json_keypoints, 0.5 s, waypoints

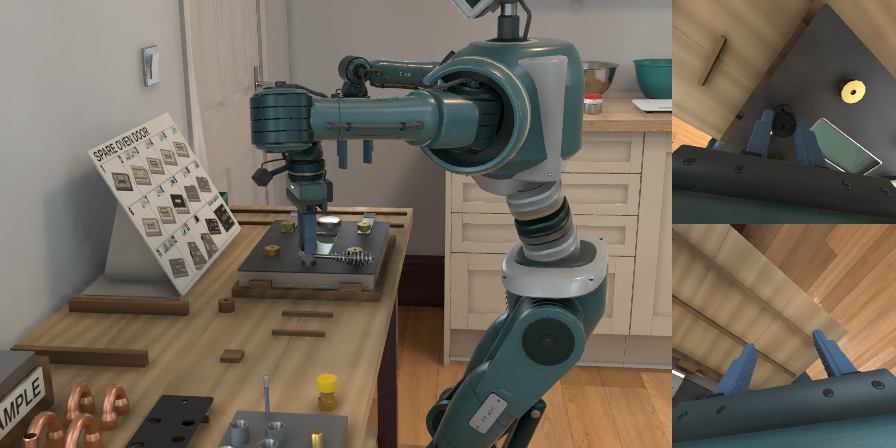R 425 -330 127, 1 0 -100, -44 -90 -1, 70. L 345 175 87, 1 1 -100, 59 -81 0, 27. Base. Camera -225 1559 558, 33 -90 -28, -94 -34 -2
{"right": {"points": [424.1, -330.0, 247.4, 444.9, -289.5, 127.6, 405.2, -369.8, 127.1]}, "left": {"points": [343.8, 174.0, 206.6, 358.6, 156.2, 86.6, 330.8, 194.2, 86.7]}, "base": [0.0, 0.0, 0.000]}

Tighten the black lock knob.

{"right": {"points": [425.6, -329.5, 247.3, 444.8, -289.2, 127.2, 405.3, -369.7, 127.4]}, "left": {"points": [342.6, 175.5, 207.4, 334.2, 160.0, 87.2, 354.6, 192.1, 87.7]}, "base": [0.0, 0.1, 0.000]}
